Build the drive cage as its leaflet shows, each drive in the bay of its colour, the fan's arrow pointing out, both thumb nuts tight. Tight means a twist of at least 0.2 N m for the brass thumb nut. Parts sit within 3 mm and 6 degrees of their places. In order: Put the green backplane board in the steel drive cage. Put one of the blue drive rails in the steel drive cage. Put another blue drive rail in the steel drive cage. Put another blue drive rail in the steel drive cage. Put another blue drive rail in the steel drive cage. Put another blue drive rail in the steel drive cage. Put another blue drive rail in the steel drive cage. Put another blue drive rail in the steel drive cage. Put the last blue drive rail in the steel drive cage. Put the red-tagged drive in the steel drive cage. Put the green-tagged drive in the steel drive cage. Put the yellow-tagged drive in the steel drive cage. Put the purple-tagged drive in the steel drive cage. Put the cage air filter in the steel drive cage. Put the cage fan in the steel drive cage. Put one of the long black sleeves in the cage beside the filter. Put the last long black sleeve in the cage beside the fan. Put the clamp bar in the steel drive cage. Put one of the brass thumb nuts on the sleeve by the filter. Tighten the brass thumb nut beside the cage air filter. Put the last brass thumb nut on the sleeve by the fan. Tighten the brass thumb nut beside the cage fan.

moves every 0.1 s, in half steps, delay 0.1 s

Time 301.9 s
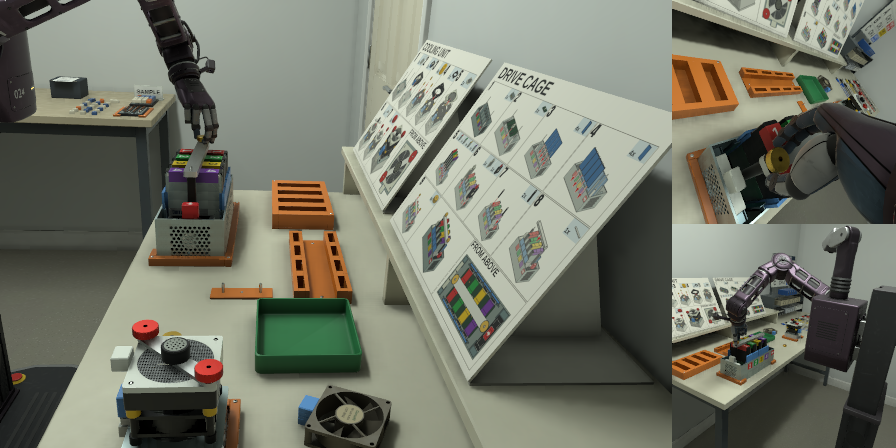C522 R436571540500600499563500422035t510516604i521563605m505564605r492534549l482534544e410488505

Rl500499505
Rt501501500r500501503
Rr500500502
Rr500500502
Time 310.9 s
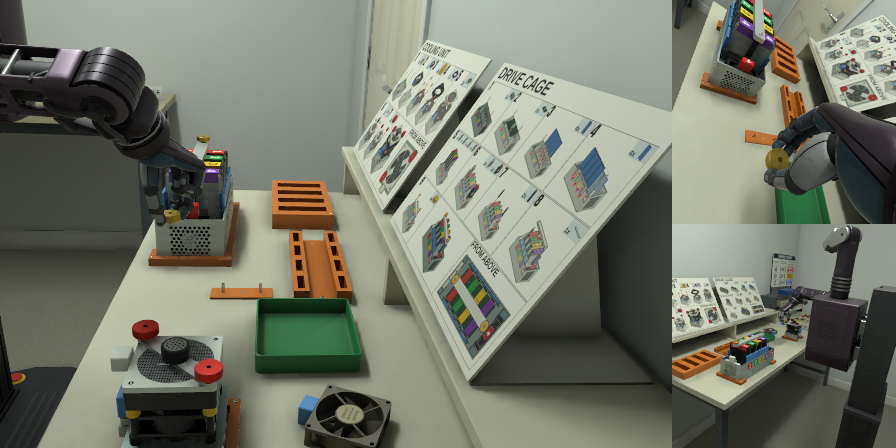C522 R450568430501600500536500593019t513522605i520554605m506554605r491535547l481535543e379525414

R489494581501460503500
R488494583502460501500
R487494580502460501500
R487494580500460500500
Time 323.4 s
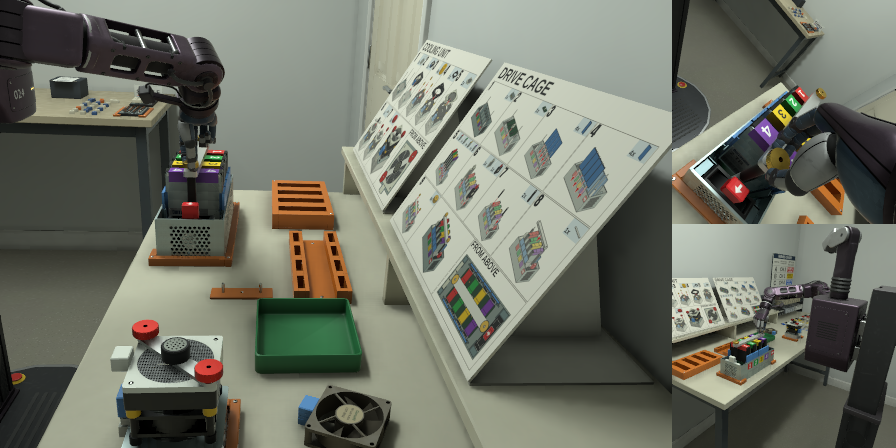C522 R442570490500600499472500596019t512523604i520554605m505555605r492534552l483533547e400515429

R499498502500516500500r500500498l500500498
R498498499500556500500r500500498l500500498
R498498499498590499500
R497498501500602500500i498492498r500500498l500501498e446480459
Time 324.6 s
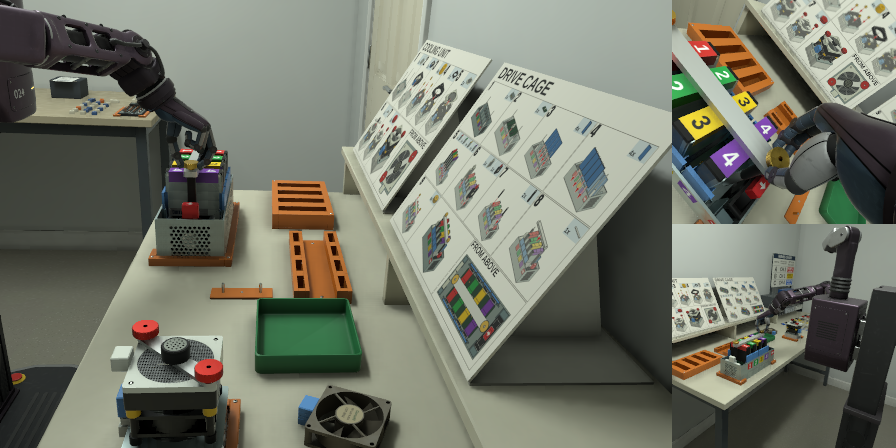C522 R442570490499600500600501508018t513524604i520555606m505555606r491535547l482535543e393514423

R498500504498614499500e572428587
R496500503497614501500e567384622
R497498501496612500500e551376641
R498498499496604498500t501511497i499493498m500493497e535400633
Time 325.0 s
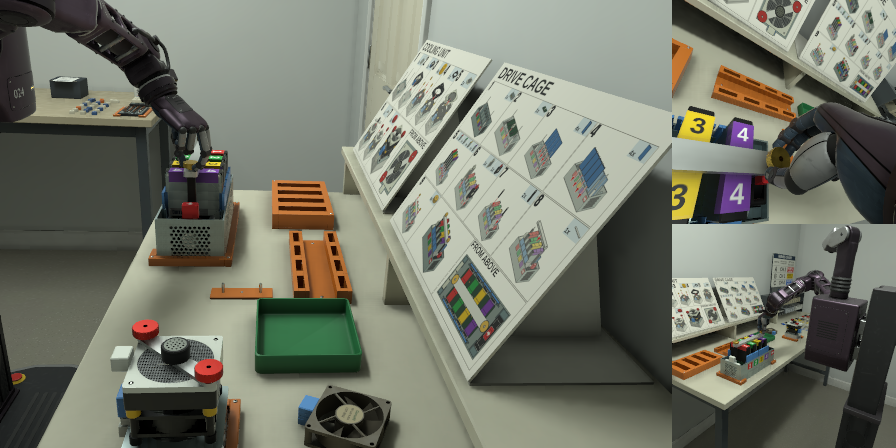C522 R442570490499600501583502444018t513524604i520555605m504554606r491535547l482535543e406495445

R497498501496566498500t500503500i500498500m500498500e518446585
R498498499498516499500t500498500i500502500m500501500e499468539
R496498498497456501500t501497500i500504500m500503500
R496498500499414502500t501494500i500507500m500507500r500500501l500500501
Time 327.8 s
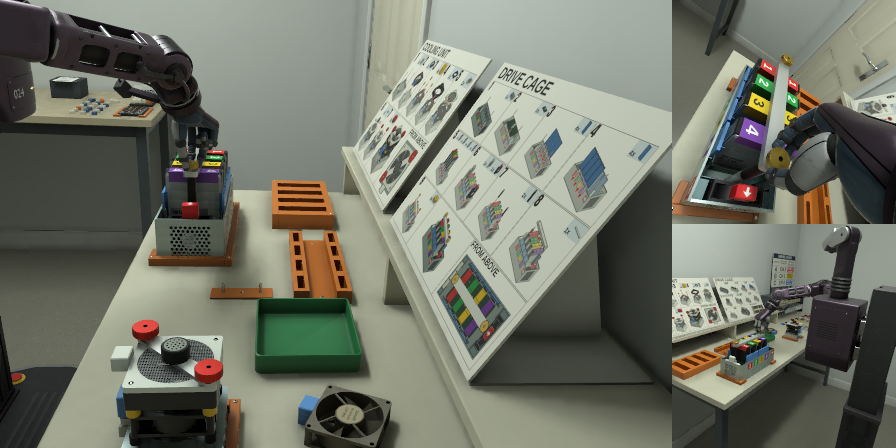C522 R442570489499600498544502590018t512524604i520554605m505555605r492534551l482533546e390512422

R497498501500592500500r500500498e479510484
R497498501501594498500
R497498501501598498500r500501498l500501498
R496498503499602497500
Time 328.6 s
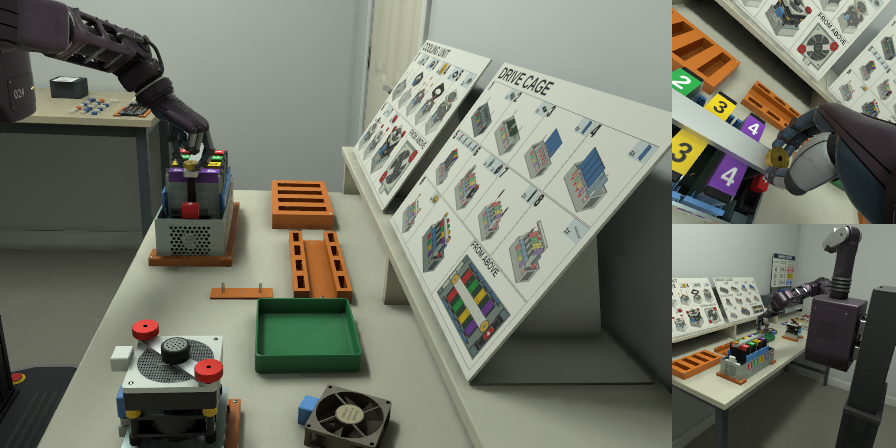C522 R442570489499600500598501479018t513524604i520555606m505554605r492534548l482534543e400506432

R497498501498614499500e551390636
R497496501496602498500t500510497i499493498m500494498e535408629
R497496501496566498500t500503500i500499500m500499500r500499500l500499500e517444587
R497498501498516499500t500499500i500502500m500502500r500499501e499466539
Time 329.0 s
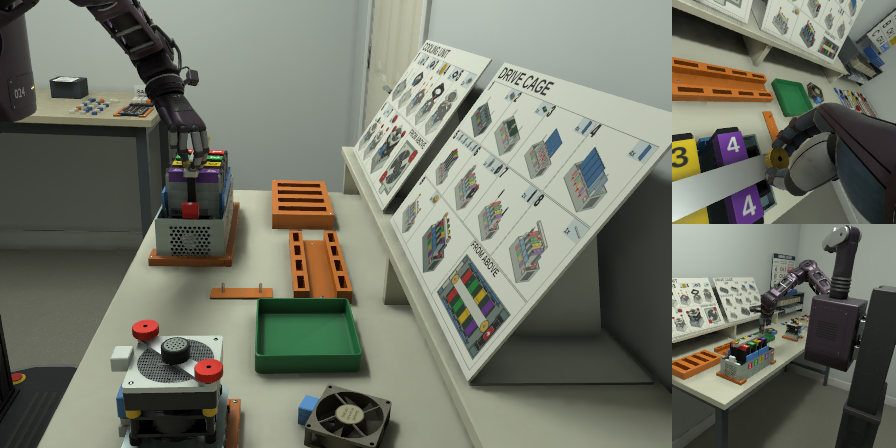C522 R442570490500600499565500424019t512523604i521554606m505555605r492535547l482535543e408489455

R498498499500456500500t501497500i500504500m500503500
R497498501502412501500t501494500i500508500m500507500r500500501l500500501
R496500503502392501500t500494500r500500502l500500502e456546387
R496500503502386501500t500496500i499504500r500501504l500499502e446586365
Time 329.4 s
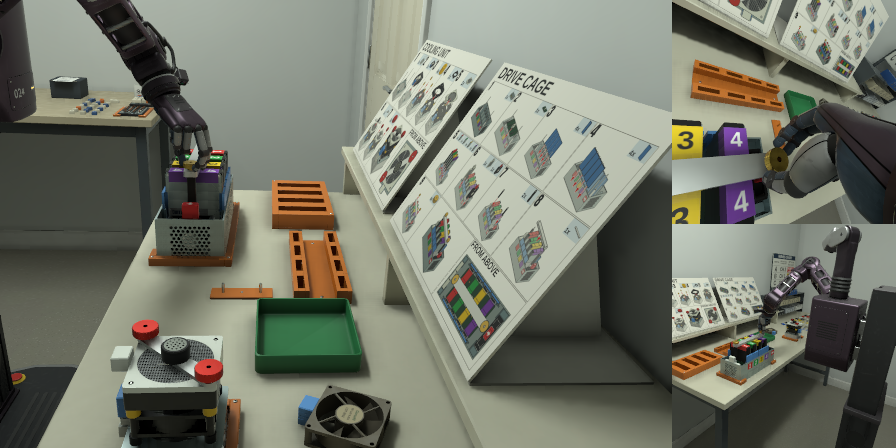C522 R442570490499600500592501461032t513517604i521562606m505561605r492534549l481534544e402490444

R497498501500386500500r500500504l501499505e438608367
R499498502501388498500e434606390
R500498500501390498500t499500500e441580424
R500498500501394498500r500500502
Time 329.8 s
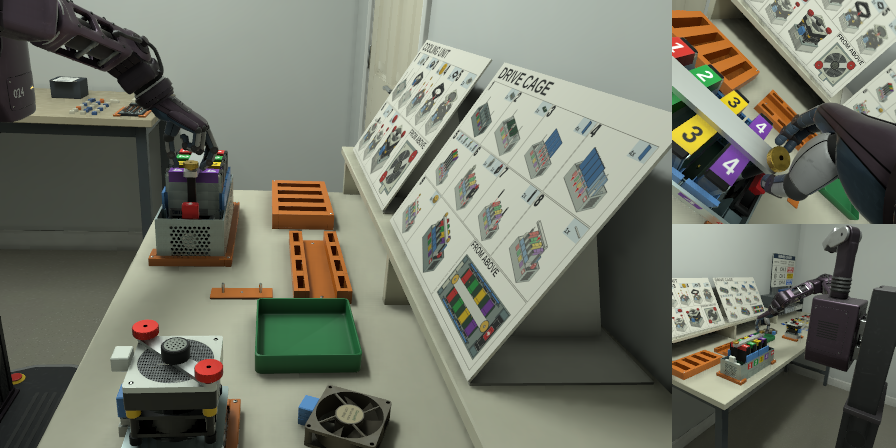C522 R441571489498600498589503545034t513516604i520563606m505562606r492534553l482533549e391508423

R500496500503400499500l500500501
R503496504503406499500e493530488
R503498504503408499500r500500501e507548494
R502500501503404499500
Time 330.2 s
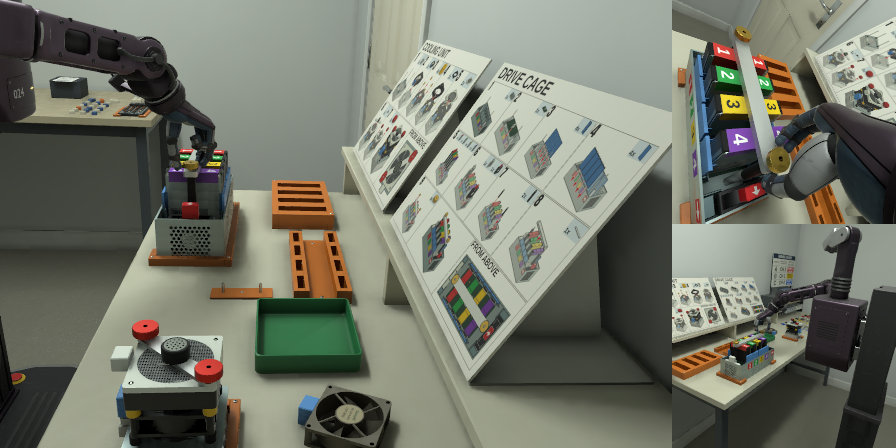C522 R442570489499600498543502590034t512516604i520563606m505562606r492534555l482533550e389515420

R500500500503398499500t500505500i500494500m500494500
R498498504502392501500
R498498504502388501500t500505500i500494500m500494500
R498498504502386501500t500504500i500494499m500494499e567500564
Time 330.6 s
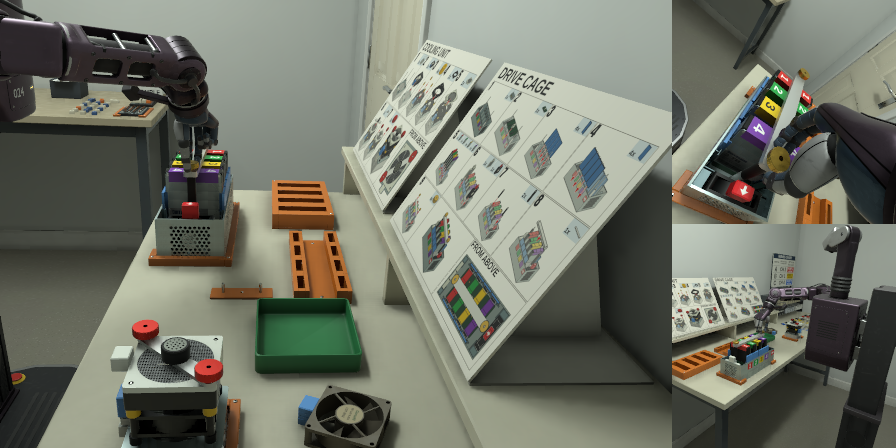C522 R442570489499600499480501598024t512520604i520557606m505557606r492534555l482533550e398519427

R498500504500404500500t500504500i500494499m500499499e555484561
R499498502500440500500t500501500i500499500e533478542
R498498499500490500500t500506498i499497499m500497499
R498500499498550499500t501513496i499494498m500493498r500500498l500500498e471488469
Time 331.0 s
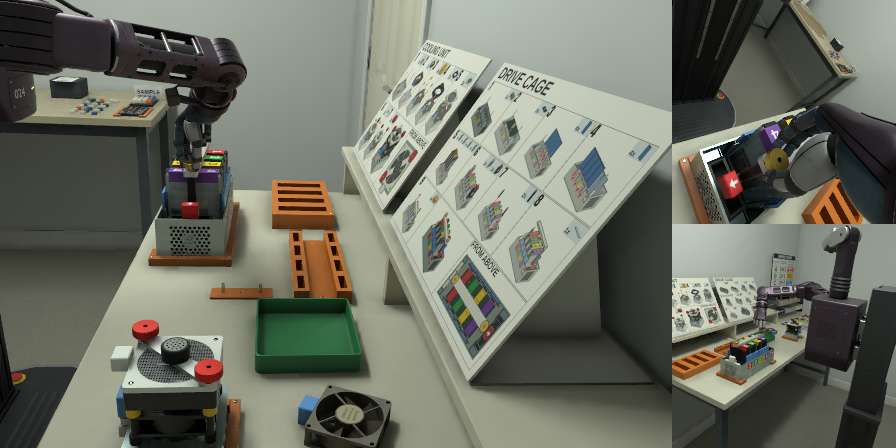C522 R442570490499600500440499580021t513521604i520555606m505556605r492534555l482533550e405516435

R497498501498576499500t501512497i499493498
R497498501501552498500t502513497i499492498m500493498r500500498l501500498
R499498502501520498500t503514496m499492497r500500498l501501498
Rt503516495i499491497m499491496r500500498
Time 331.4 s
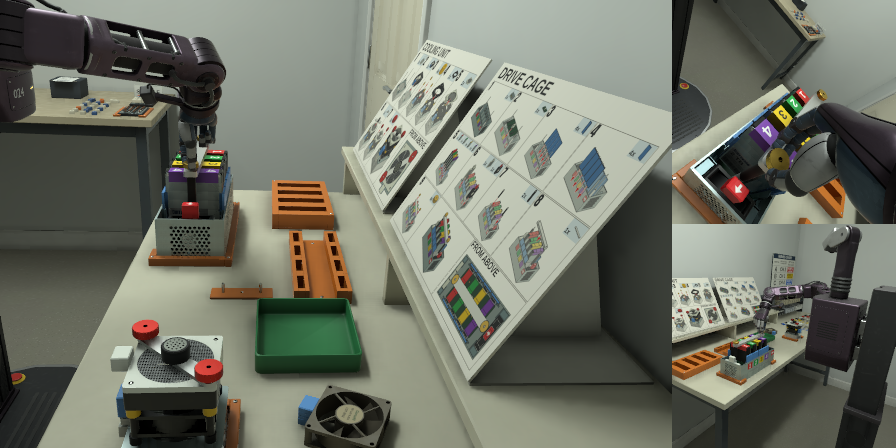C522 R442570489500600500471500596019t512523604i520554605m505555605r492534552l483533547e400515429

R497498501500502500500t503513496i499492497m500493497r500500498l500500498
R497498501500504500500i498492498r500500498l500500498
R497498501498536499500i498493498r499500498
R497498501498576499500t502511497i499494498m500494498r499500498l500500498e457486464
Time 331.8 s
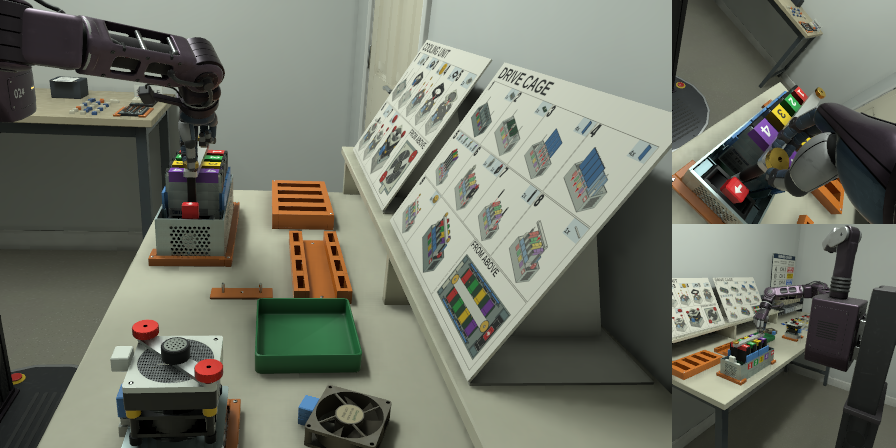C522 R442570490499600499480501598019t513523604i520554605m505554605r492534550l482534545e398515428

R497498501500598500500i499493498r500501498
R497498501501600498500t501513497i499492498m499493498l500501499
R497498501501594498500t502515496i498491498m499492497r500501499l500501499
R497498501500590500500i498490497m500491496e472496480
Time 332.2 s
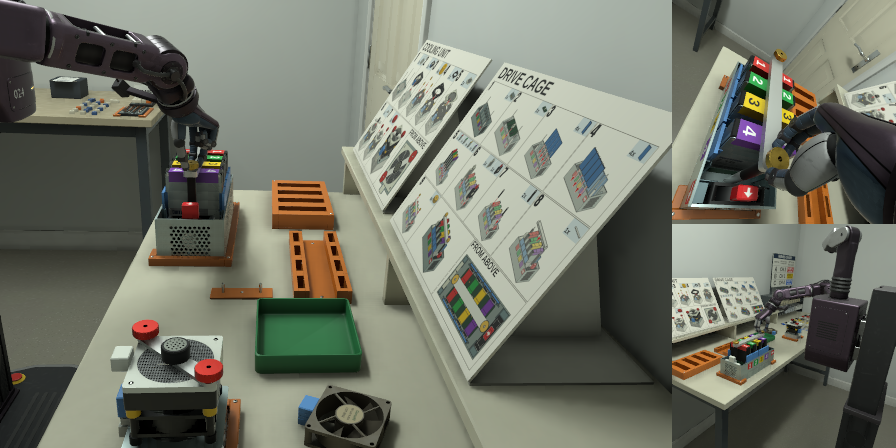C522 R442570489499600499545501590019t513524604i520555605m505555605r492535548l482535543e389511421

R496500503500588500500r499501499e486518487
R497500501498592499500e502530496
R497498501499602497500
R497498501499608497500
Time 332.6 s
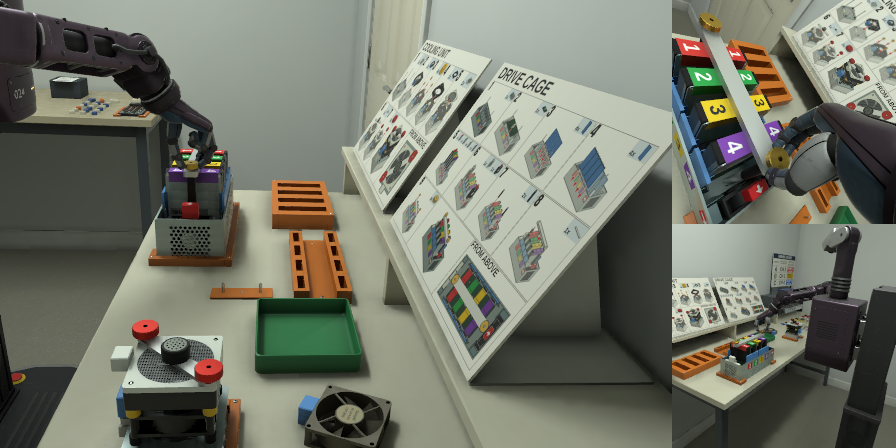C522 R442570489498600499589502545019t513524604i520555605m506555605r491536547l482535543e389515421

R497498501499612497500e558478551
R498500504498612499500e571448575
R497500505498614499500e572400606
R496498503498616499500e561374634
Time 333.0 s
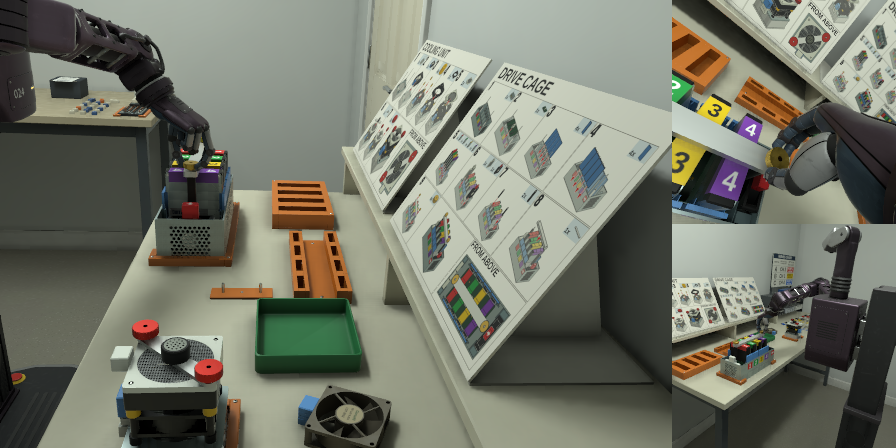C522 R442571490498600501595502470019t512524604i520554605m506555605r491536547l482535543e402505434

R497498501496614498500t502513496i499492497m499492497e543384644
R498496499496586498500t501506499i499496499m500496499e525422613
R497496501496544498500t500499500i500501500m500501500e509458566
R498498499498486499500t500498500i500503500m500503500e490472513
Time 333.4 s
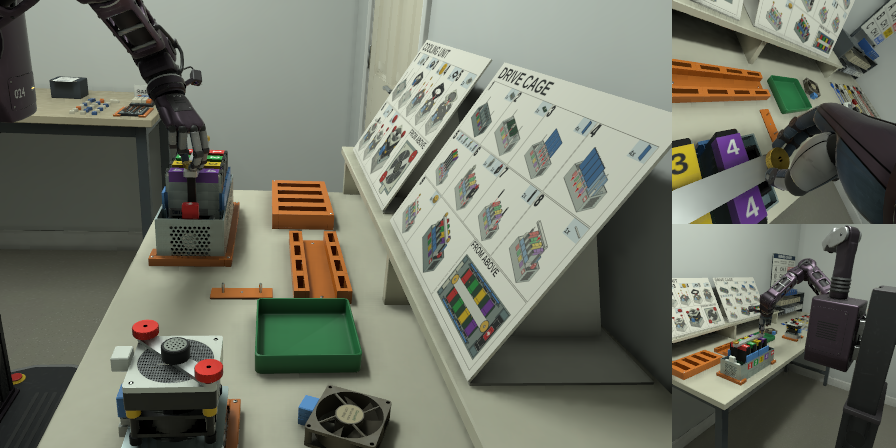C522 R442570490500600500564500423021t512522604i520555605m506556605r491536547l482535543e407488455

R498498499499432502500t500496500i500504500m500504500
R496498500499400502500t500494500i500507500m500506500r500499502l500499502e460524406
R495500502500388500500r500499503l500498504e453570370
R496500503502386501500t501497500r501497504l500499503e443598363
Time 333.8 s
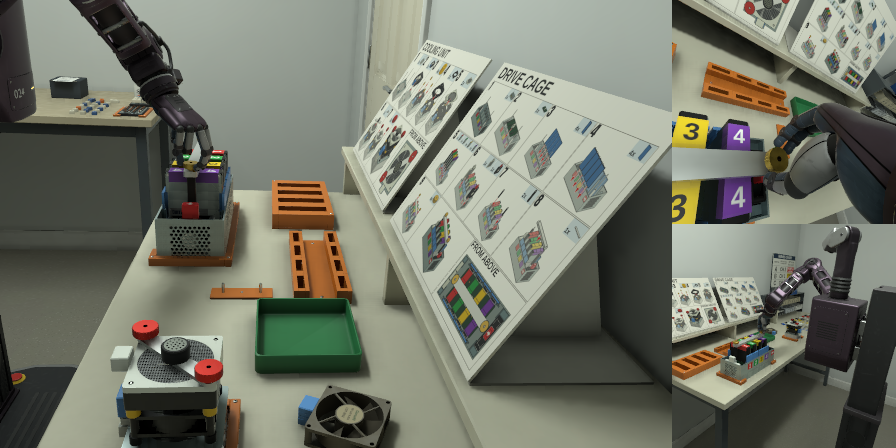C522 R441570490499600499596501471032t512517604i520562605m506561605r491535549l482534545e401492441

R499500502502386501500r500499505e436610377
R500498500501390498500l501500501e436596406
R500498500501394498500r500501503l501500501
R500498500501398498500r500500502l500500501
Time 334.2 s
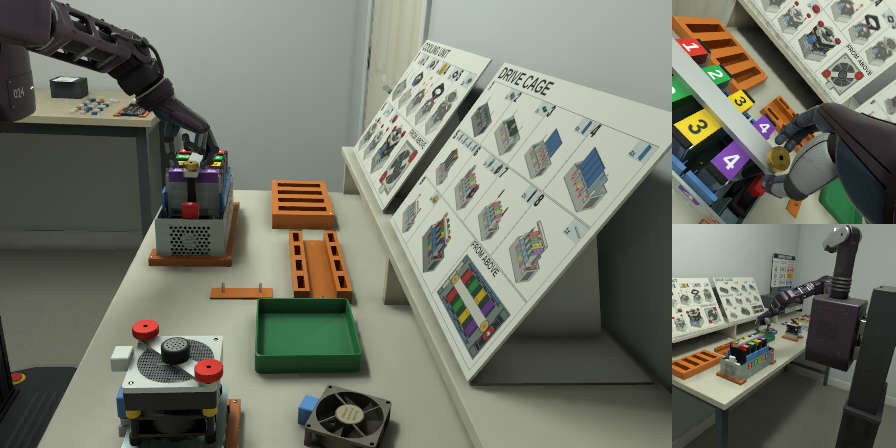C522 R441571489498600498589502545034t513516604i520563605m506562605r491534554l482533547e390509422

R501496503503404499500l500500501e485528484
R504498502503410499500r500500501l500500501e500542491
R502500501502406501500l500500501e516546503
R500500500502400501500t500503500i499497500m500497500l501500502
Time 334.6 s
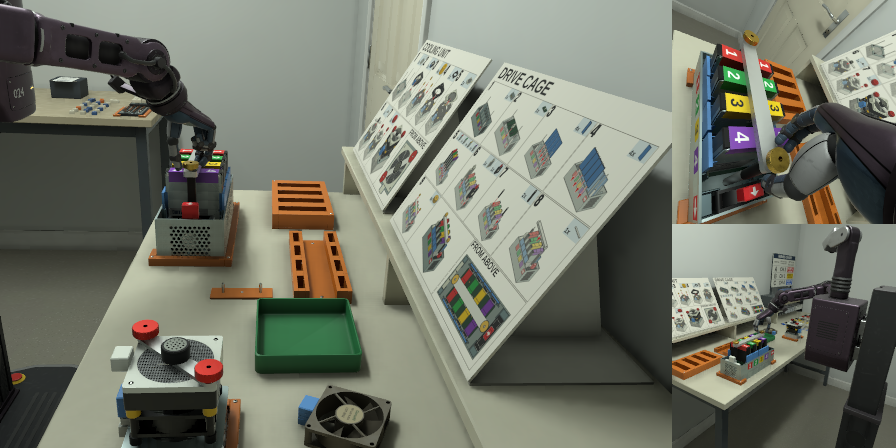C522 R442570489499600498535502594034t513516604i520563605m506562605r492534555l482533548e389516421

R498498504502394501500t500505500i499495500m500496500
R498498504502390501500m500496500
R498500504502386501500t500504500i500495500m500496500
R500500504502390501500t500504500i500495500m500496500e565490568
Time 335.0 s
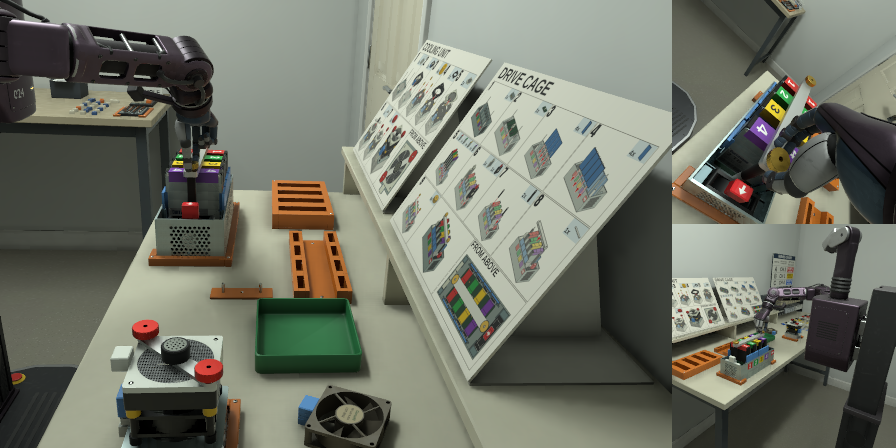C522 R442570489499600500461500592024t513521604i520557605m506557605r492534555l482533550e400520429

R498500504500420500500i500495500m500496500e547474555
R499496502498462499500t500499500i500495500m500501500
R497498501498522499500t499505499i500498499m500499500e486484487
R498500499498574499500t500513497i499495498m499496498r500500498l500500498
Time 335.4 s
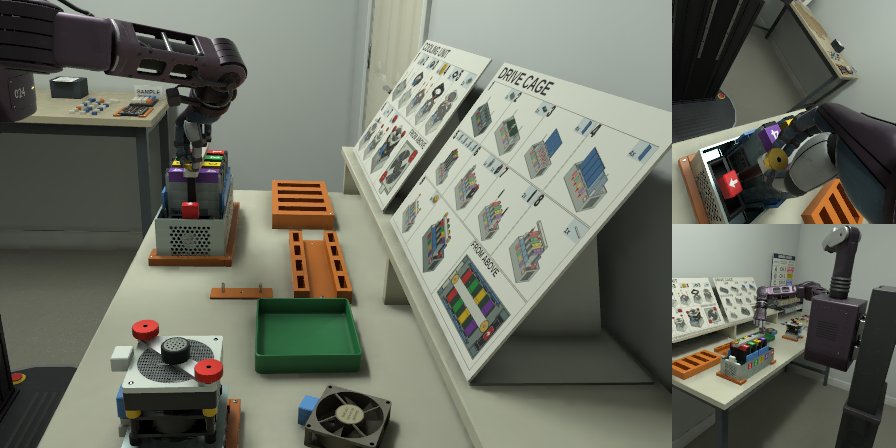C522 R442570490499600500444500583022t513520605i520555606m506556605r492534555l482533550e405516435

R498498499498602499500t501519494i499492497m499492497
R497498501499610497500t503517495r500500497l500500498e433486440
R497498501501608498500i498490497m500491497l500500498
R498498504501600498500i498490497r500500498
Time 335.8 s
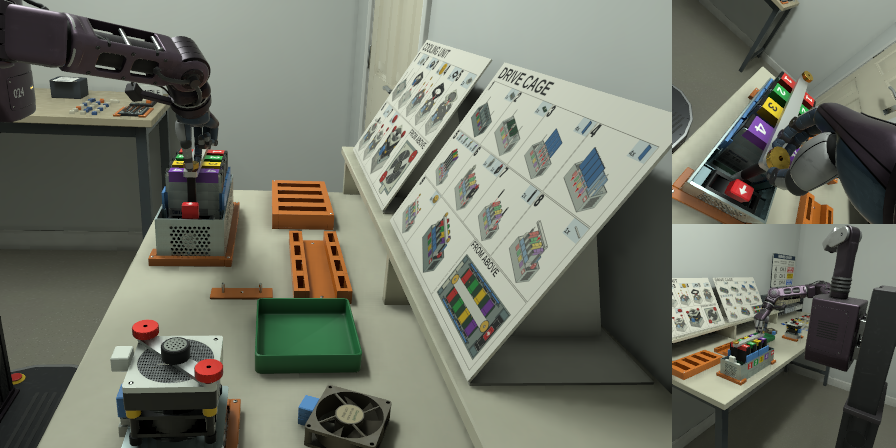C522 R442571489499600499513501599018t512524604i520555605m505556605r492534553l482533547e393513424

R499498502501594498500r500500498l501500498
R497498501500592500500r500500498e472498480
R496498503500592500500e484512486
R497498501500594500500r500500498l500500498
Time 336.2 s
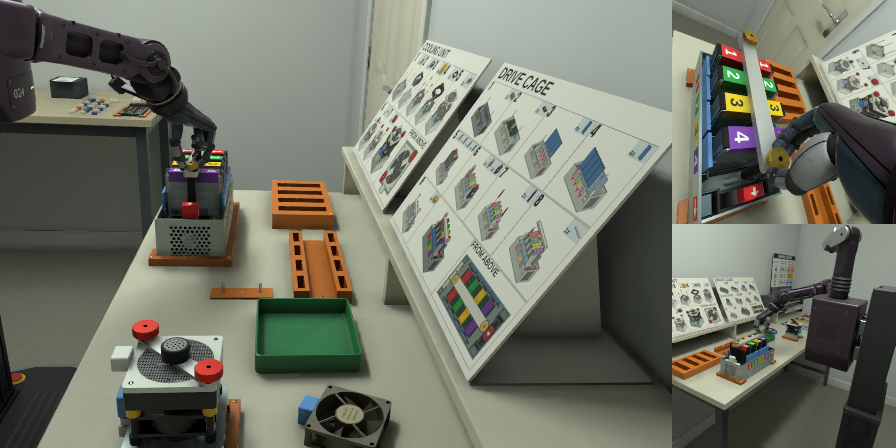C522 R442571489498600499570502571018t512524604i520555605m505555605r492534551l483533545e388512420

R497498501499600497500
R499498502499604497500
R499498502499610497500t504516495r500501498l500501499e556476550
R498498504498612499500e568446576
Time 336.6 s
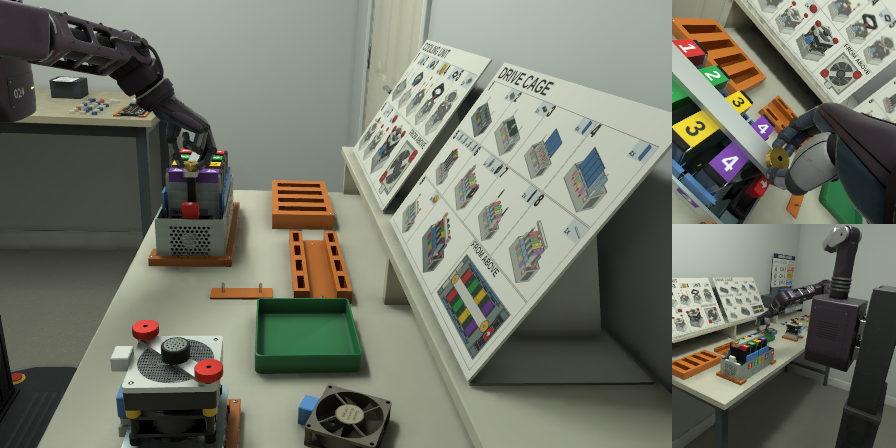C522 R442571489499600500600501508018t513524604i520555605m505555605r492534549l482534544e394511425

R498498504497612501500e570414605
R498498504496614500500e562392628
R497498501496614500500t503514495i498491497m500493497r500501500l500501500e547396641
R497496501496586498500t501507498i499496499m500497499e525426611
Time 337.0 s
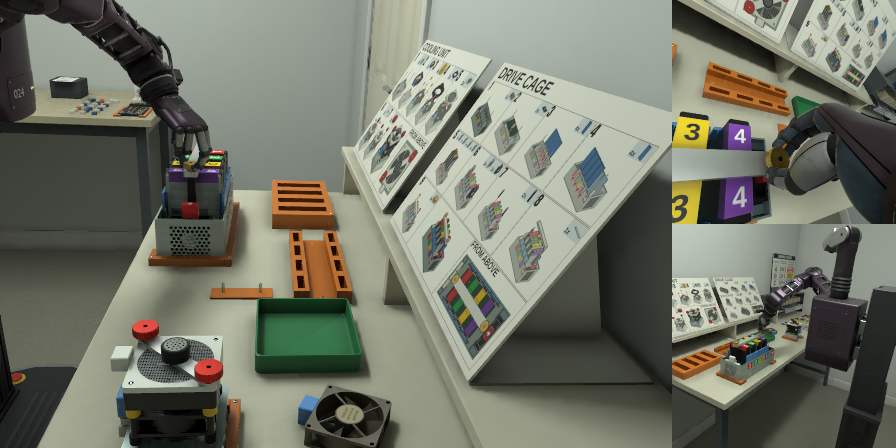C522 R442571490499600501577501436018t513524604i520555605m505555605r492535548l482535543e406493448

R498496499496546498500t500499500i500501500m500501500r500499500l500499500e509460561
R498498499498486499500t500498500i500503500m500502500r500499500l500499500e490474513
R498498499499432502500t501496500i500504500m500504500
R497498501499398502500t501495500i500506500m500507500r500500502l500500501e461522409
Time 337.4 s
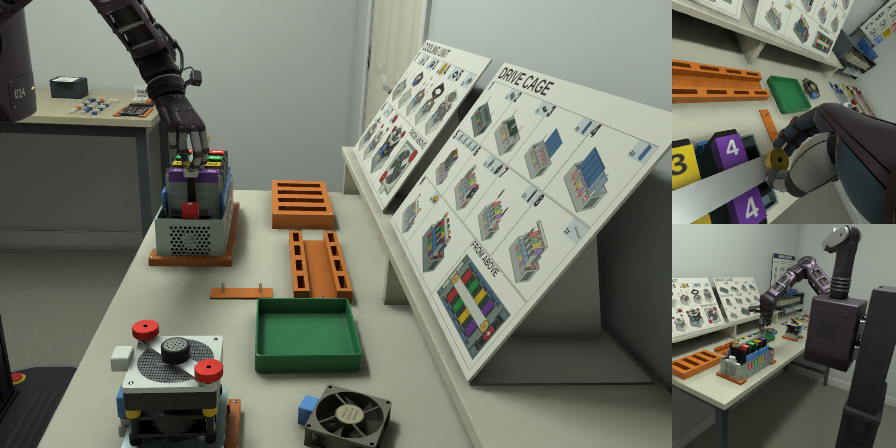C522 R442570490499600500578500437024t513520604i520558605m505557605r492534548l482534543e405486453

R496498503499388502500t500494500i500505500m500505500r500501504l501499504e453568370
R496500503500386500500t500497500r500500504e444600364
R497500501500388500500l500499502e436608377
R500498500501390498500r500500502l500500501e436596406
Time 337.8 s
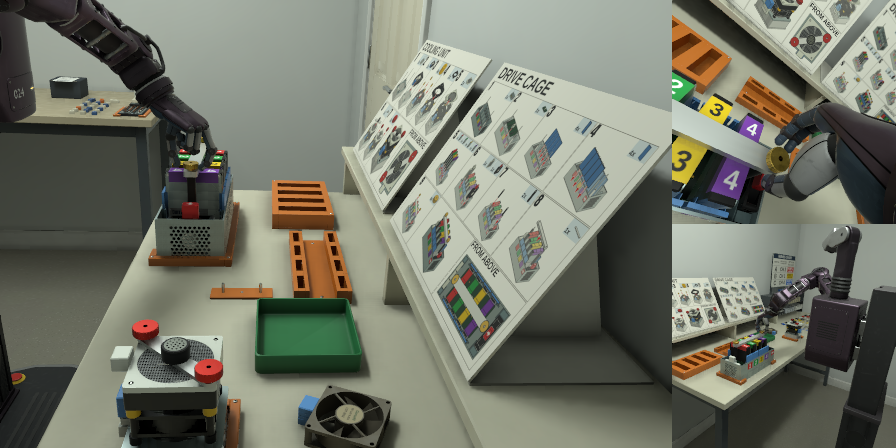C522 R441570490498600499600502509034t513516604i520562605m505562605r492534552l482533547e395502429

R500498500503392499500l500500501
R500500500502398501500r500500502
R502498501503404499500l500500501e483522483
R504498502503408499500r499500502l500500501e500542491
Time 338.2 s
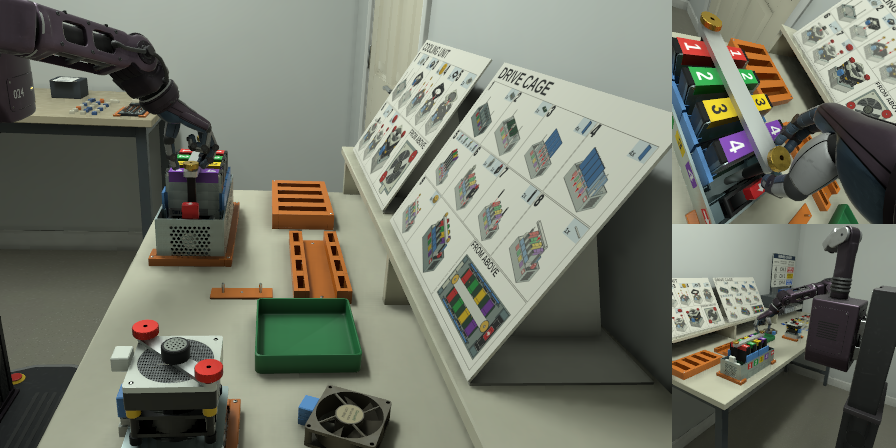C522 R442570489499600499564502577034t513516604i520562605m505562605r492534554l482533548e388511421

R502498501503406499500l500500501e513550500
R499500502502400501500t500503500i500497500m500497500r500500501l500500502
R498498504502394501500t500504500i500495500m500496500
R498498504500390500500t500504500i500495500m500496500
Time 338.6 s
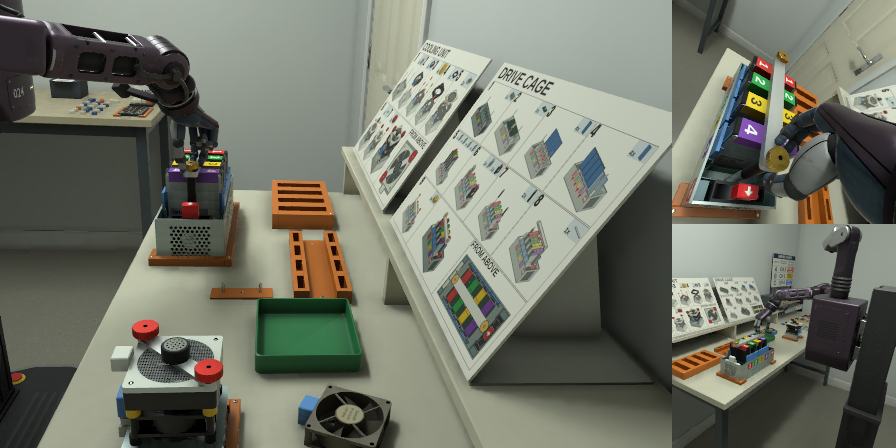C522 R442570489499600499509501600029t513518604i520560605m505560605r492534555l482533550e394518423

R498498504500386500500t500504500i500495500m500496500
R498500504502388501500i500495500m500496500e565488568
R499500502502418501500t500503500i500495500m500496500e545474554
Rt500498500i500495500m500496500
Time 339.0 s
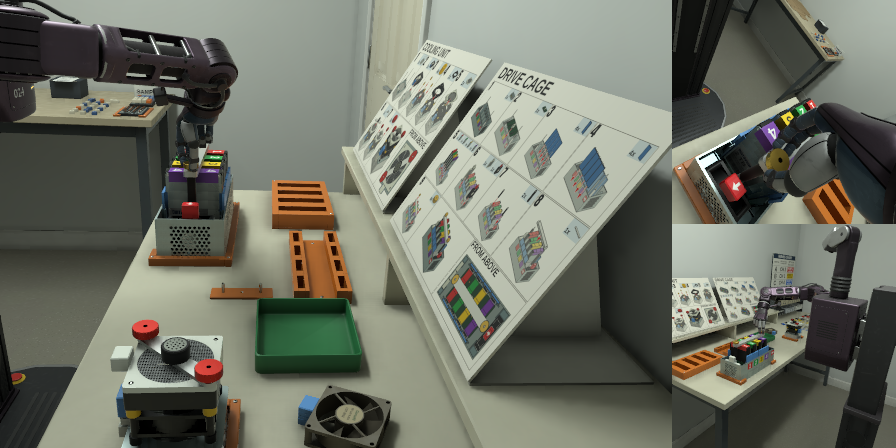C522 R442570490499600500442499581022t513521604i520555606m505556605r492534555l482533550e405517435

R497498501498522499500i499500500m500498500e486486487
R496500498496570498500t500506499i499496499m500498499
R498498499498568499500t501514497i499493498m500495498r500500498l500500498
R498498499500538500500t501519495i499490497m500492497l501500498
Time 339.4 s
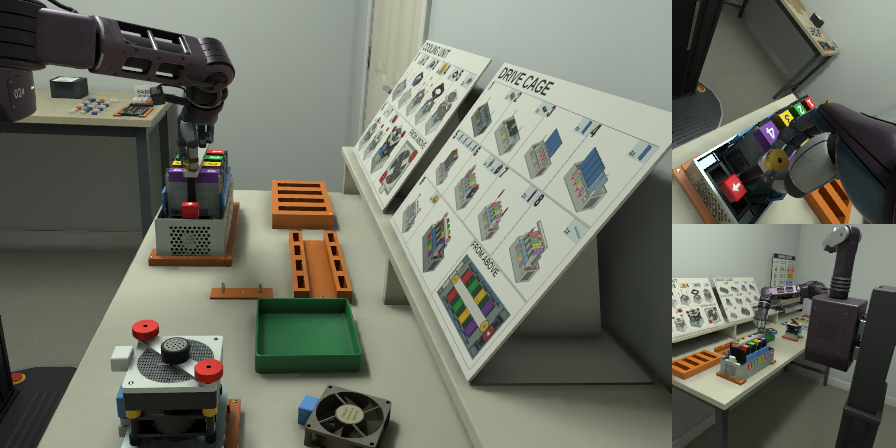C522 R441570489499600499467500595020t513522604i520554606m505556605r492534555l482533550e400515430

R501500503t501516496m500490496r500500497
Rt502516496i498490497m500489496l501501498
Rt502516495r500500498
R501500503500516500500r500500498l500500498
